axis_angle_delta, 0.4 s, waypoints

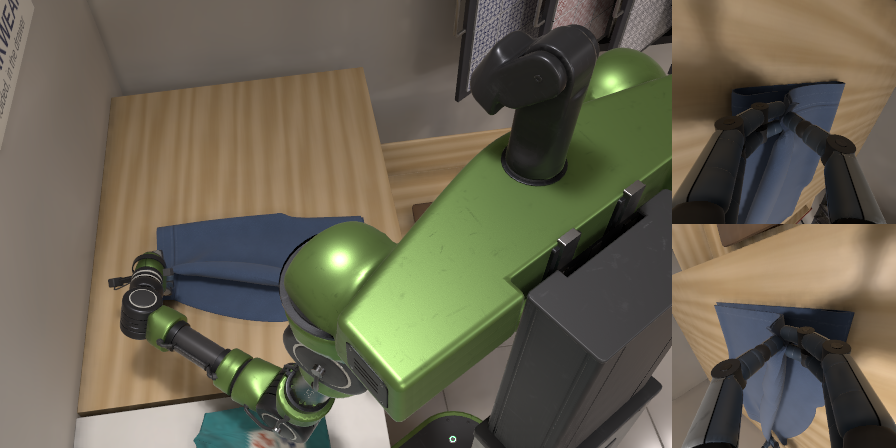R 364 -20 219, 49 -29 -82, -71 41 -57, 0, tips 0 -10 146, 12 5 146, -12 7 146. L 673 292 212, 49 -29 -82, 71 -42 57, 0, tips 0 8 145, 12 -7 147, -12 -7 146. Base. Camera -260 453 1453, 51 -34 -79, -60 -79 -5

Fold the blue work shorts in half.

right position: -0.6 0.4 -1.2; rotation: -0.29 -0.96 -0.01 0.1; thumb: 0.0 2.5 -1.5; index: 0.0 -1.9 -1.0; middle: 0.0 -1.9 -0.9
left position: -0.4 0.2 -0.8; rotation: -0.36 -0.93 0.09 0.4; thumb: 0.0 -2.4 -1.4; index: 0.0 2.0 -1.0; middle: 0.0 2.0 -0.9
base: 0.0 0.0 0.0
